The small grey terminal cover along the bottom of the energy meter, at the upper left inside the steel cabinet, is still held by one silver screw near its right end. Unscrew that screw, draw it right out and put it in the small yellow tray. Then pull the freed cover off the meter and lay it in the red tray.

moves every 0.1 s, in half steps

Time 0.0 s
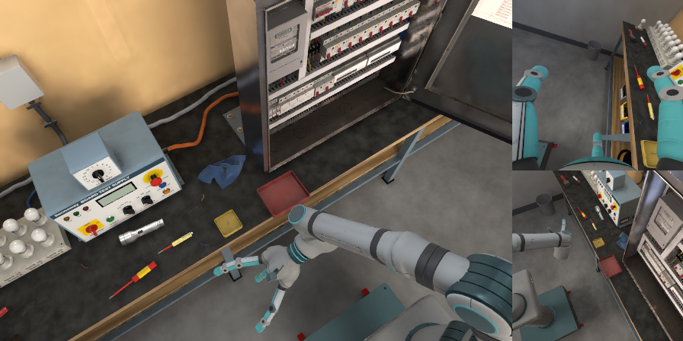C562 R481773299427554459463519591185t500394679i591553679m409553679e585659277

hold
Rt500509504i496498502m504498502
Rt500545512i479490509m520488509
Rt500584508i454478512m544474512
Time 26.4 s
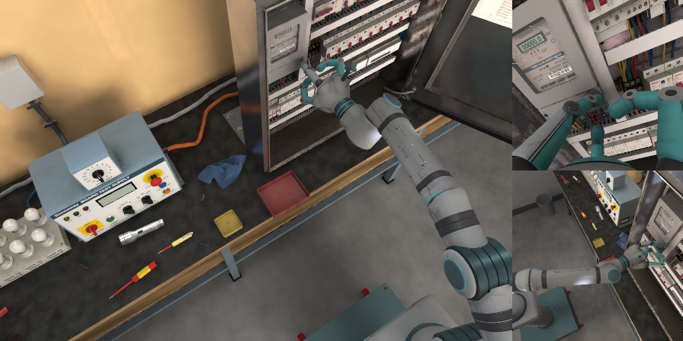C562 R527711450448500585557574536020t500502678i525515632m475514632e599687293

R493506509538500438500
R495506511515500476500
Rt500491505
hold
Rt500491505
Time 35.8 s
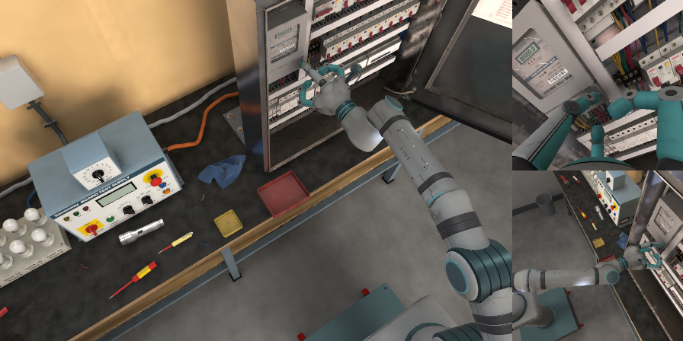C562 R528712448447500585538590524023t500494683i525515632m475514632e599686292

R516498472t500499500
R514500480t500506497
Rt500507496
hold
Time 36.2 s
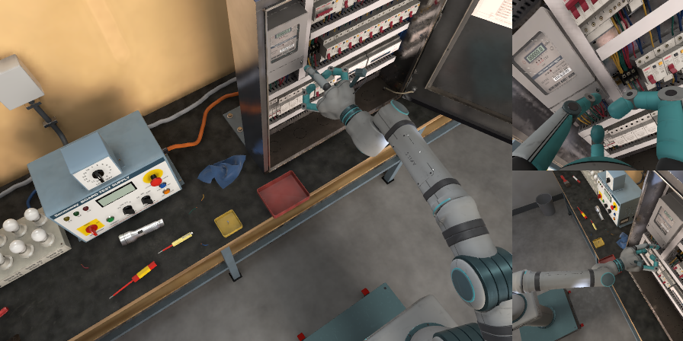C562 R530712445447500585538589524020t500499680i525515632m475514632e601685288

hold
hold
Rt500490504i503501509m498501509
Rt500459511i517509533m484509533
Rt500426508i544525546m456525546
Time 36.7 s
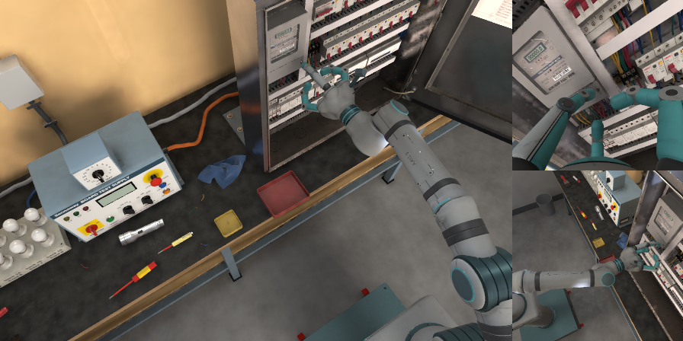C562 R530712445447500585538589524051t500472688i534519656m466519656e601685288

Rt500420498i560535533m440535533
Rt500439490i544526513m455526513
Rt500466490i525514499m475514499
Ri509505498m491505498
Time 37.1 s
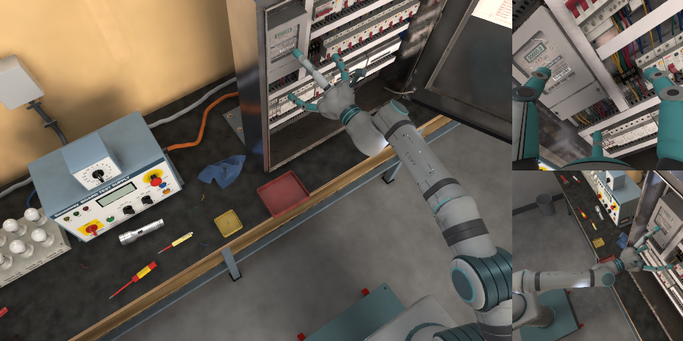C562 R530712445447500585538589524185t500397680i589551680m411551680e601685288

hold
hold
Rm499501500
Rt500504500i497498500m503498500
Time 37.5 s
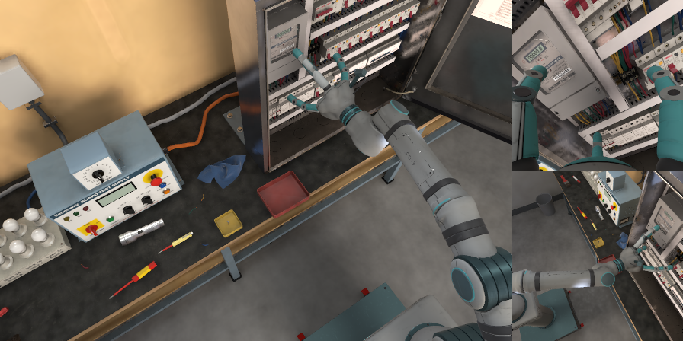C562 R530712445447500585538589524185t500394679i591552679m408553679e601685288

R500500500501500496500t500513500i489494500m511494500
R502498500505500491500t500512500
R502498498509500489500t500510500i490495500m509495500
R500498500510500485500t500506500i490495500m510495500
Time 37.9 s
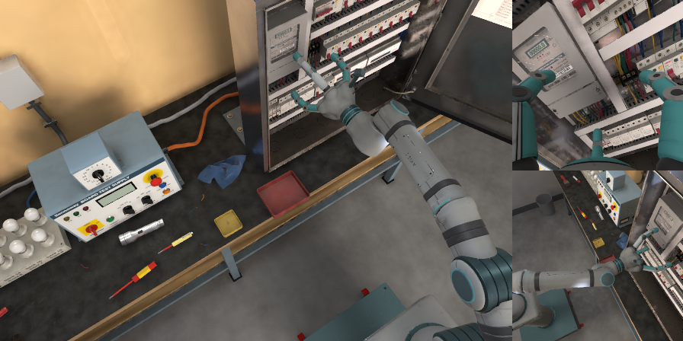C562 R530712445447500585545585528162t500409679i578545679m421545679e601685288

R500500500512500480500t500505500i490494500m510494500
R500498500515500478500t500506500i491494500m509494500
R500500500517500474500t500507500i491494500m510494500
R500500500518500469500t500508500i490494500m510494500
